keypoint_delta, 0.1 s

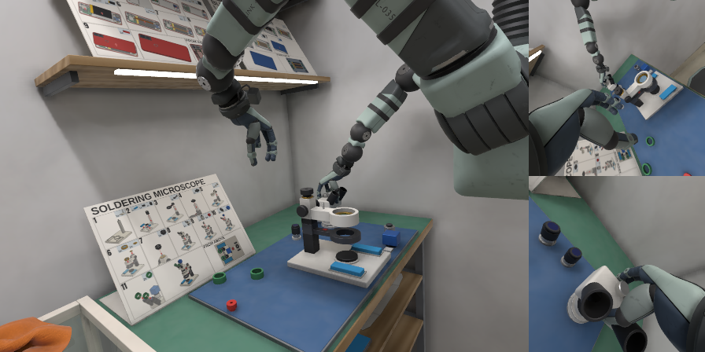R 210 309 1077, 1 100 0, -76 1 65, 49, tips 13 9 105, 20 71 105, 5 71 105, -8 35 49. L -13 75 646, 0 100 0, -59 0 -81, 47, tips 13 -9 105, 20 -69 106, 5 -69 105, -8 -34 55. Base. Camera 420, -2 18 98, 99 11 0

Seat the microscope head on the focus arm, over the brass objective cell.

R500490500488501509511501490t503541486i498476496m499477494r500501498 L500500500497500496503500503t501501500i500500500m500501500r500500500 B500500500
